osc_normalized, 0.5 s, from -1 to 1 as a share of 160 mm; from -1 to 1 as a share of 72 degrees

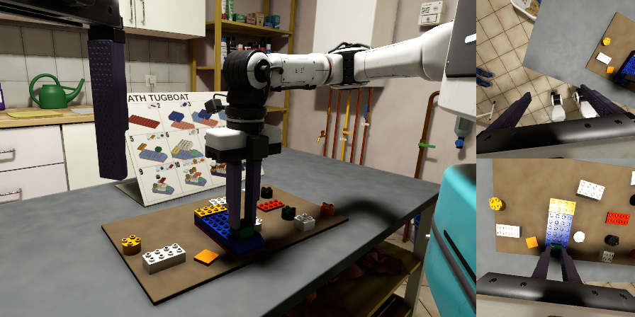R 384 -238 68, 0 -1 -100, -59 -81 0, 25. L 429 99 235, 0 0 -100, 0 -100 0, 128. Base. Camera 236 251 318, 30 -92 -26, -95 -32 3

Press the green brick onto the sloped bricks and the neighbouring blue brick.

[0.001, -0.009, -0.039, 0.000, 0.000, 0.000, 1.00, 0.000, 0.000, 0.000, 0.000, 0.000, 0.000, -1.00, 0.000, 0.000, 0.000]
